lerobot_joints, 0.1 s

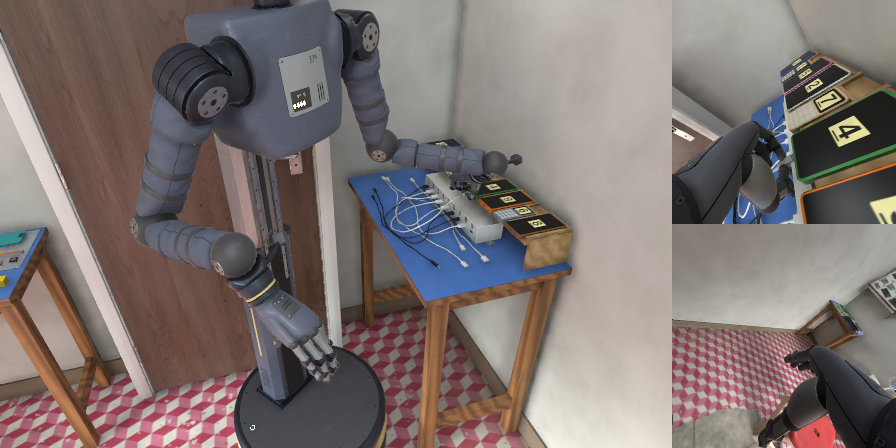R joints -28 13 17 131 29 -71 -14, 340 -302 209, 0 0 -100, 99 17 0, 96, tips 15 -12 123, 21 106 124, 4 106 125, -13 107 122, -28 104 102. L joints -1 17 21 81 -23 -113 123, 255 539 105, -13 12 -98, 87 -46 -17, 0, tips 17 -36 106, 19 -57 108, 6 -45 62, -10 -43 56, -22 -42 51. Torso joints 927. Base. Camera 752 -672 830, -55 64 -54, 78 62 -5
{"right_j1.pos": -27.6, "right_j2.pos": 13.2, "right_j3.pos": 17.0, "right_j4.pos": 131.3, "right_j5.pos": 28.5, "right_j6.pos": -70.5, "right_j7.pos": -13.9, "right_grip.pos": 100, "right_thumb_x.pos": 15.0, "right_thumb_y.pos": -12.1, "right_thumb_z.pos": 123.0, "right_index_x.pos": 21.1, "right_index_y.pos": 105.7, "right_index_z.pos": 124.2, "right_middle_x.pos": 3.9, "right_middle_y.pos": 106.4, "right_middle_z.pos": 125.3, "right_ring_x.pos": -12.6, "right_ring_y.pos": 106.8, "right_ring_z.pos": 121.6, "right_little_x.pos": -28.2, "right_little_y.pos": 104.4, "right_little_z.pos": 102.2, "left_j1.pos": -1.0, "left_j2.pos": 17.3, "left_j3.pos": 21.2, "left_j4.pos": 80.9, "left_j5.pos": -23.3, "left_j6.pos": -113.1, "left_j7.pos": 122.6, "left_grip.pos": 0, "left_thumb_x.pos": 16.9, "left_thumb_y.pos": -35.9, "left_thumb_z.pos": 105.6, "left_index_x.pos": 18.7, "left_index_y.pos": -56.5, "left_index_z.pos": 108.5, "left_middle_x.pos": 6.4, "left_middle_y.pos": -45.4, "left_middle_z.pos": 62.4, "left_ring_x.pos": -10.3, "left_ring_y.pos": -43.2, "left_ring_z.pos": 56.2, "left_little_x.pos": -22.1, "left_little_y.pos": -41.8, "left_little_z.pos": 51.1, "t1.pos": 927.3, "forward.pos": 0.0, "left.pos": 0.0, "turn_left.pos": 0.0}

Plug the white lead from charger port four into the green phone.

{"right_j1.pos": -27.4, "right_j2.pos": 13.1, "right_j3.pos": 16.7, "right_j4.pos": 131.4, "right_j5.pos": 28.1, "right_j6.pos": -70.7, "right_j7.pos": -13.7, "right_grip.pos": 100, "right_thumb_x.pos": 14.9, "right_thumb_y.pos": -12.0, "right_thumb_z.pos": 123.1, "right_index_x.pos": 21.1, "right_index_y.pos": 105.6, "right_index_z.pos": 124.3, "right_middle_x.pos": 3.9, "right_middle_y.pos": 106.3, "right_middle_z.pos": 125.3, "right_ring_x.pos": -12.6, "right_ring_y.pos": 106.7, "right_ring_z.pos": 121.6, "right_little_x.pos": -28.2, "right_little_y.pos": 104.3, "right_little_z.pos": 102.2, "left_j1.pos": -0.5, "left_j2.pos": 17.8, "left_j3.pos": 21.4, "left_j4.pos": 80.1, "left_j5.pos": -23.2, "left_j6.pos": -112.5, "left_j7.pos": 122.4, "left_grip.pos": 0, "left_thumb_x.pos": 19.4, "left_thumb_y.pos": -51.5, "left_thumb_z.pos": 96.7, "left_index_x.pos": 22.2, "left_index_y.pos": -39.7, "left_index_z.pos": 95.9, "left_middle_x.pos": 6.4, "left_middle_y.pos": -45.5, "left_middle_z.pos": 62.3, "left_ring_x.pos": -10.4, "left_ring_y.pos": -43.4, "left_ring_z.pos": 56.0, "left_little_x.pos": -21.5, "left_little_y.pos": -41.8, "left_little_z.pos": 51.4, "t1.pos": 927.2, "forward.pos": 0.1, "left.pos": 0.0, "turn_left.pos": 0.0}
